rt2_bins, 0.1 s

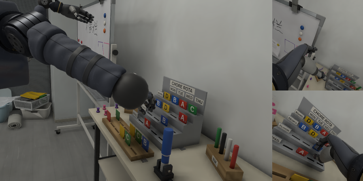R 515 -368 136, 33 -19 -93, 80 -48 37, 17, tips 15 31 124, 23 63 125, 7 64 125, -10 41 64, -22 39 58. L 580 111 539, 25 -84 -49, -97 -20 -15, 96, tips 15 12 123, 21 -106 124, 4 -106 125, -13 -107 122, -28 -104 102. Base. Camera -267 -816 468, 81 53 -26, 56 -82 7

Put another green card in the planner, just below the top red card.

0 112 125 121 128 129 129 208 128 128 128 128 128 128 128 128 128 128 128 128 128 128 128 128 128 128 128 128 128 0 128 128 128 128 128 128 128 128 128 128 128 128 128 128 128 128 128 128
